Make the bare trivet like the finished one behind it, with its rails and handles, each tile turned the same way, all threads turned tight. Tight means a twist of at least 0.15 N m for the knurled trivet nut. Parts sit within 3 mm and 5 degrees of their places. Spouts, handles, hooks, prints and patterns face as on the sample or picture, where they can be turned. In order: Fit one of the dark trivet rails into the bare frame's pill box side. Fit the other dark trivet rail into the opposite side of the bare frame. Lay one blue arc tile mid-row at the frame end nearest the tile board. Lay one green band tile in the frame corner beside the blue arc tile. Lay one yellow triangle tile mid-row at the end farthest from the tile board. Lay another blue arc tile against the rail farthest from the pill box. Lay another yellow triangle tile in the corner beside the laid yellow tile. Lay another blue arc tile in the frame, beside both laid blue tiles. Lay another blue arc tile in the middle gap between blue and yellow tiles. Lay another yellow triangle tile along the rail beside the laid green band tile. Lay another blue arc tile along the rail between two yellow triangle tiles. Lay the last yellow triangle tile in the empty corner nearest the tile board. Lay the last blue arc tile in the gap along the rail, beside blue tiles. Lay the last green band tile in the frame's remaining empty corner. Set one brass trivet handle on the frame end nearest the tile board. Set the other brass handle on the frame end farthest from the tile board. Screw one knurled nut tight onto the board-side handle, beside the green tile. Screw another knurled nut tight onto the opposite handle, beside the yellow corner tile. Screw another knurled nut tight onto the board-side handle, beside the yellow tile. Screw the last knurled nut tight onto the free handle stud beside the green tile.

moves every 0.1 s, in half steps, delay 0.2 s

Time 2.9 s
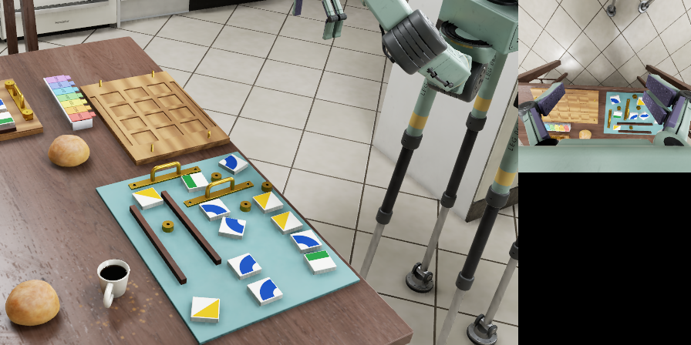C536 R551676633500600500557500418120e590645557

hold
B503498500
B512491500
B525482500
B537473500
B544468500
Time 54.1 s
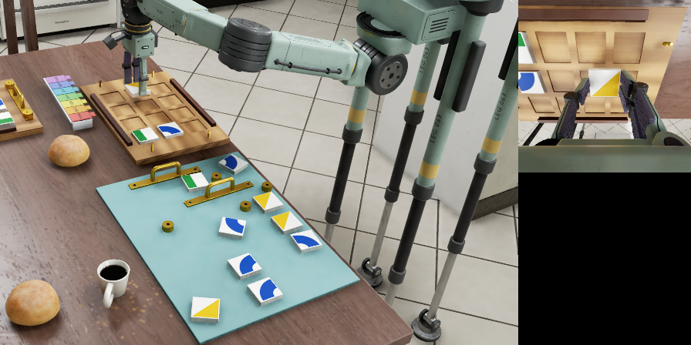C536 R447734652501600500447500585049e509668586

R496516516
R500510506
R501504503
hold
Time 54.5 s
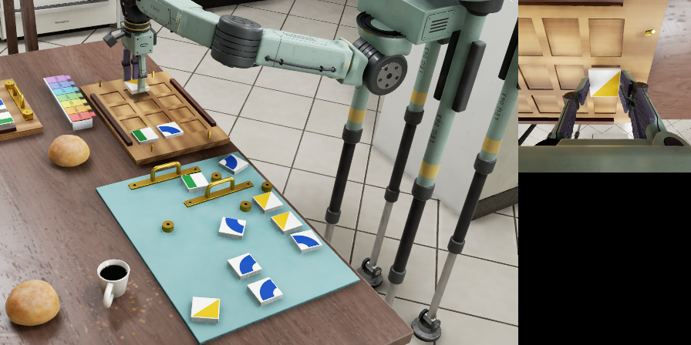C536 R446737657500600500447500585049e507670590

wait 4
R500502500
R498508499
R498512499
R500512500
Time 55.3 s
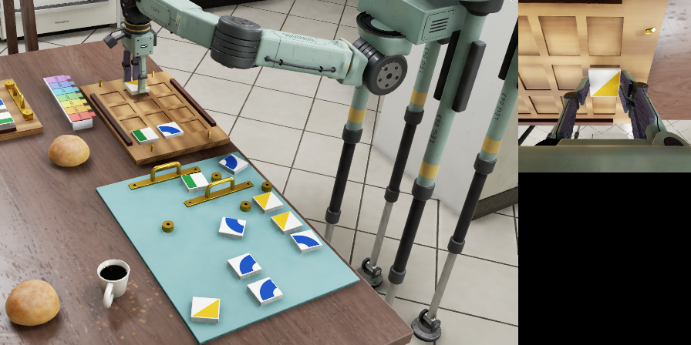C536 R446738657500600501447500585049e507670590

R500512500
R500512500
R500510500
hold
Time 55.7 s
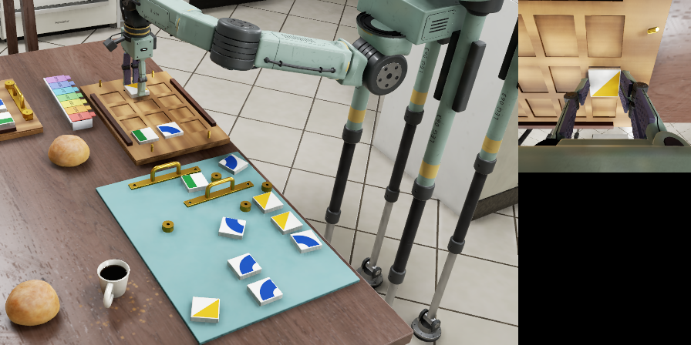C536 R446740657500600500447500585049e506672590

hold
R500502500500500500510
R500502500500500500504
hold
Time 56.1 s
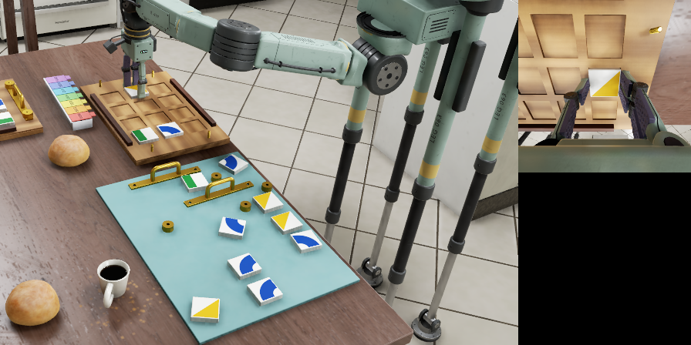C536 R446741657500600500447500585049e506672590

hold
R500496500
R500484500
R507474494
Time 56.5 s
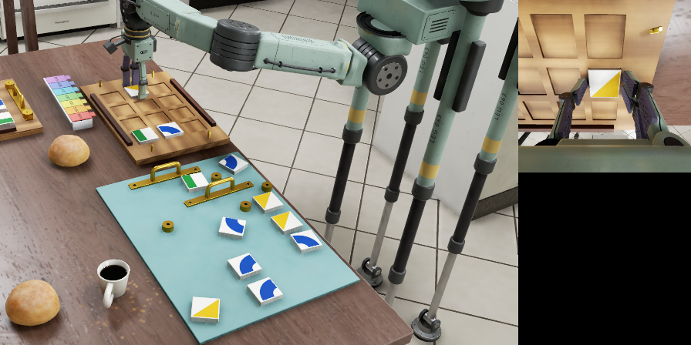C536 R446741657500600500447500585059e506672590

R521470476500498500500
R541474454500496500500
R558480433500492500500
R571484423500490500507
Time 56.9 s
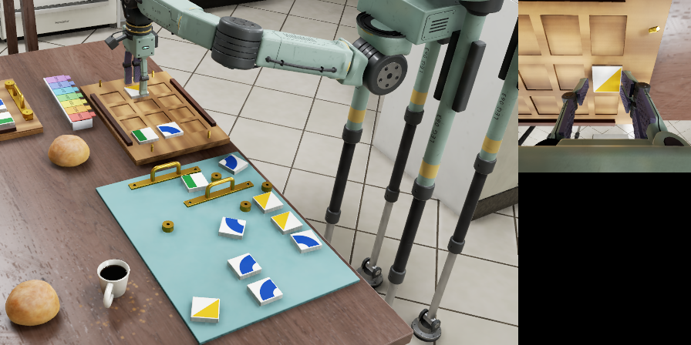C536 R449736654500600500447500585053e509668584

R574490420499488497500e557484413
R574494420499488497500
R575496418499488497500
R575496416501488498500
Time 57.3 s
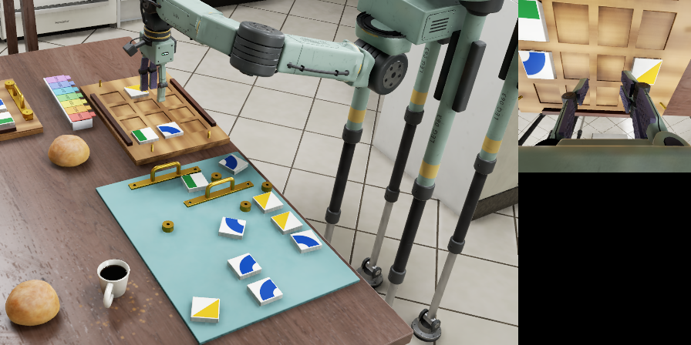C536 R463733639500600500441500580053e522664566

R575498416501488498500
R575502418501488498500
R577502417499486497500
R577502417499486497500
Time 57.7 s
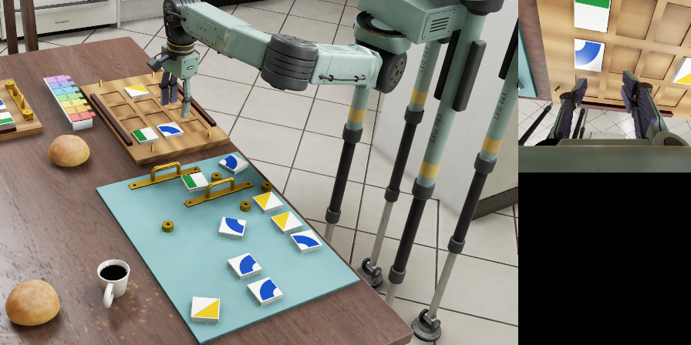C536 R481733620499600500433499574060e539661551

R577502417498488499500
R575504418500488500500e609506452
R572506419501488498500
R568508424501490498500
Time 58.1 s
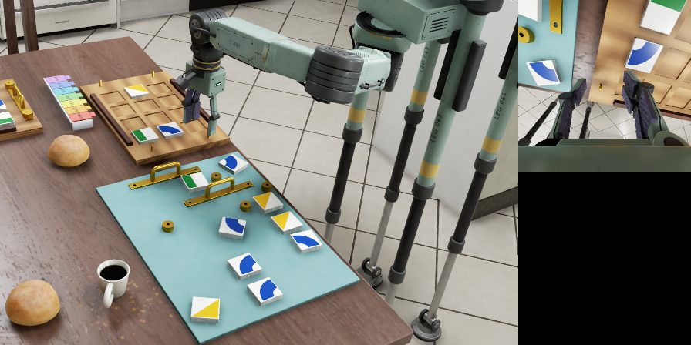C536 R497733603499600500427499568060e561660540

R559510436499492497500
R547512450499494497500
R531514467
R517514481
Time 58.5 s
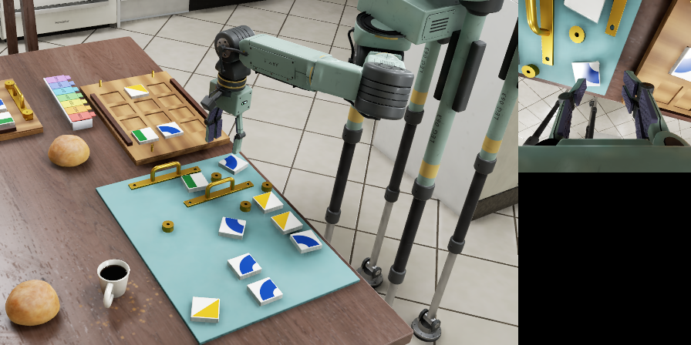C536 R509735591500600500423500564060e581661535

R506510492
R501506498
hold
R500500500
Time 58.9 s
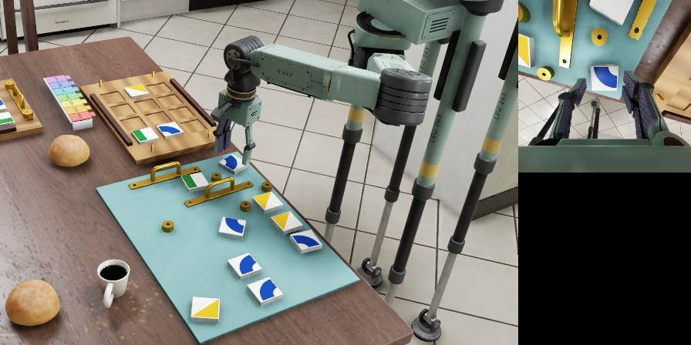C536 R512737588500600500422500563060e584662535

hold
hold
R500512500
R500522500
R500526500
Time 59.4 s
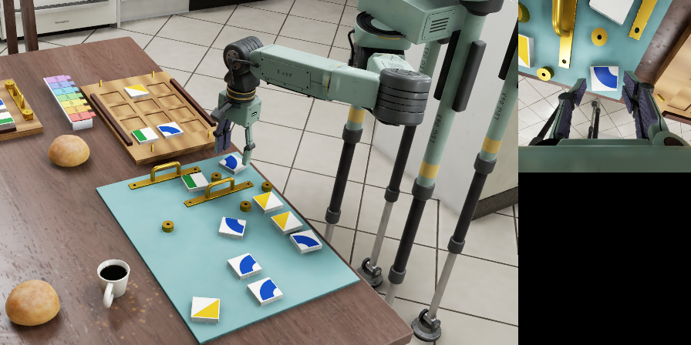C536 R512738588500600500422500563060e584663535

R500522500
hold
R500504500
hold
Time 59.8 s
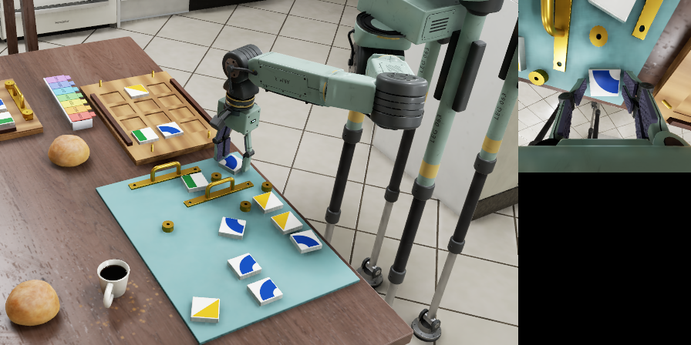C536 R512743588501600500422500563060e583664534

R500500500500498500484
hold
hold
hold
hold
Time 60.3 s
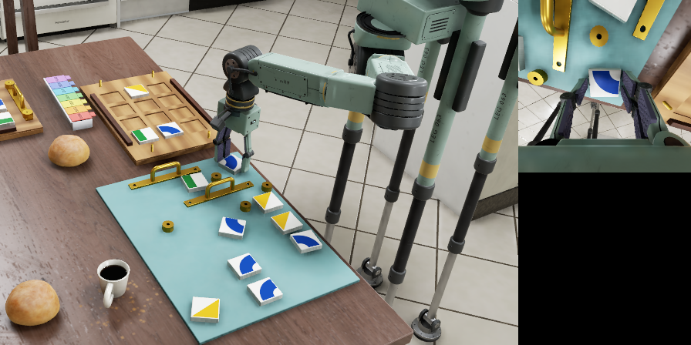C536 R512743588501600500422500562050e583664534

hold
R500500500500502500493
R500500500500502500504
R500494500
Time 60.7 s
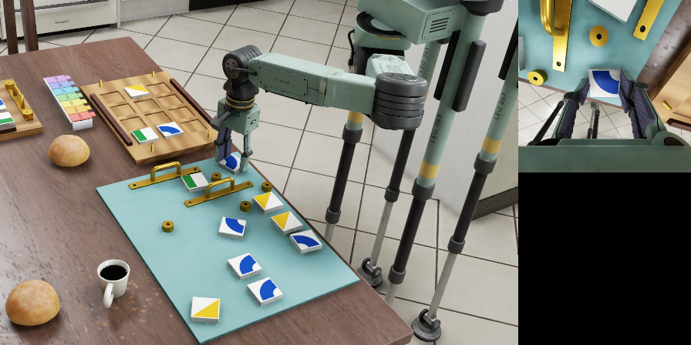C536 R512743588501600500422500562049e583664534

R500482500
R494470508
R483462525500504500500
R466464551500510500500
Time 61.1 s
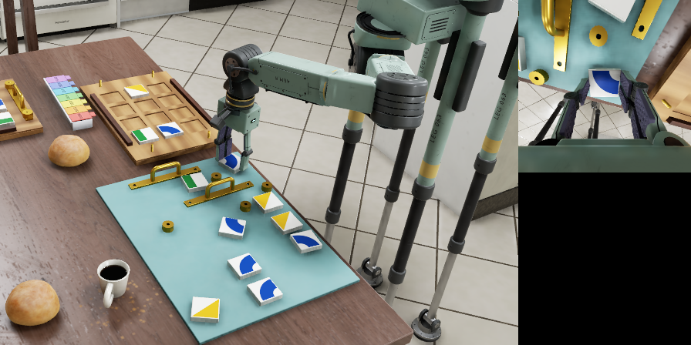C536 R512740588500600500422500563049e583663535

R451472573500514500500
R440482588500518500500e389494528
R439490592500518500500
R440496594502518501500
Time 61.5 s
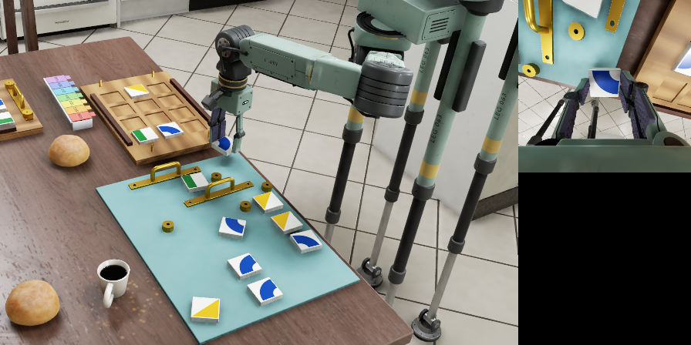C536 R502733601501600500428501570049e566660539

R437498595501520503500
R439502592501518503500
R439504592499518502500
R446508584500516500500
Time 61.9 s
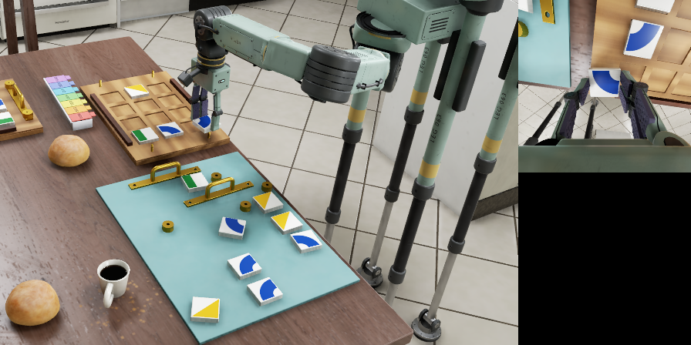C536 R489733621501600500439500579049e543660549

R454510570502514501500
R465514553502510501500
R477516534
R489514517
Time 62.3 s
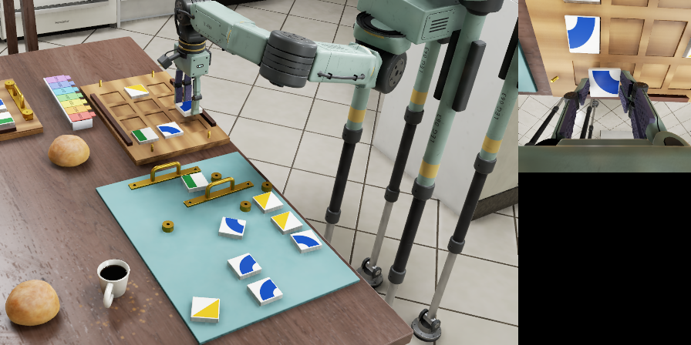C536 R480735634501600500446501584049e528662561

R496510505
hold
hold
hold
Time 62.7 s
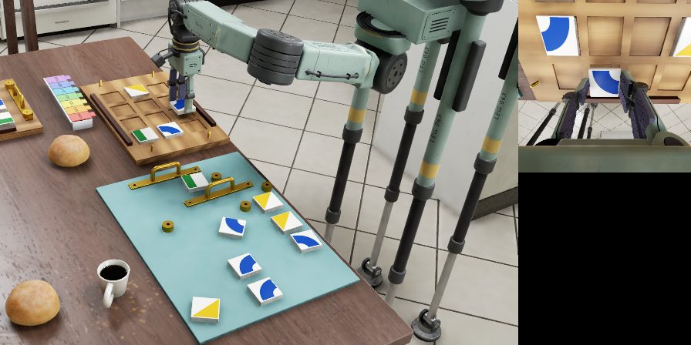C536 R478737638501600500447500585049e526663562

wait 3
R500502500
R500508500
R500512500
R500512500
R500512500
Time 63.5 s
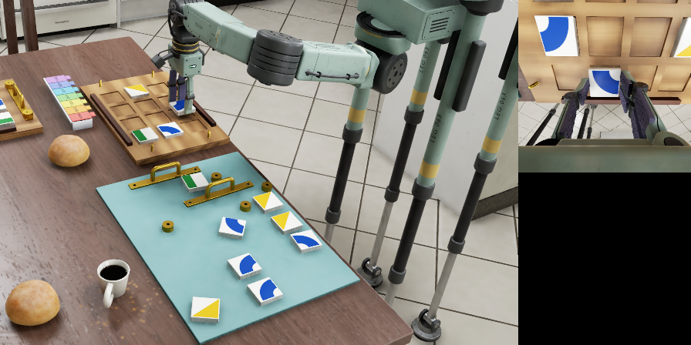C536 R478738638501600500447500585049e525663562

R500512500
R500510500
hold
hold
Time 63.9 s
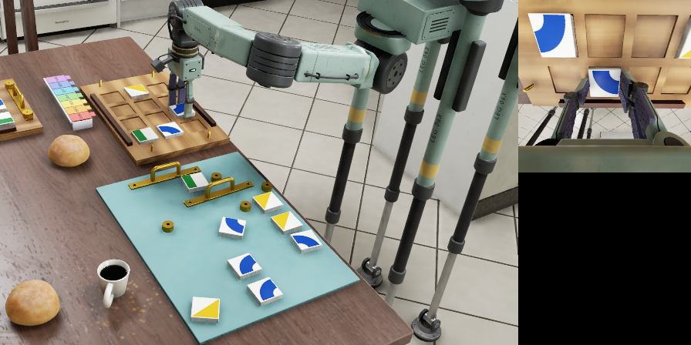C536 R478741638501600500447500585049e525665562

R500502500500502500510
R500502500500502500504
R500502500500500500500
hold
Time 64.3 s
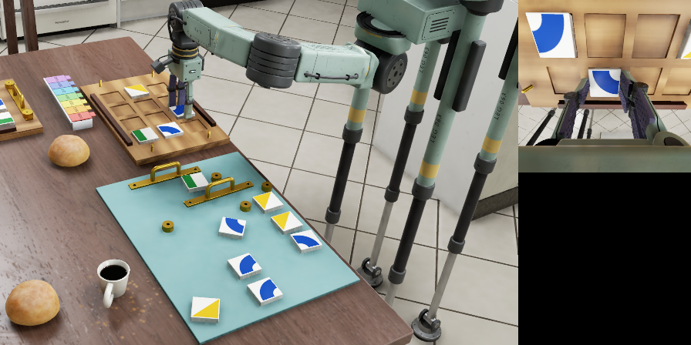C536 R478741638501600500448500585054e525665562

R500496500
R500486500
R502474494500502500500
R515468474500506500500e525494476
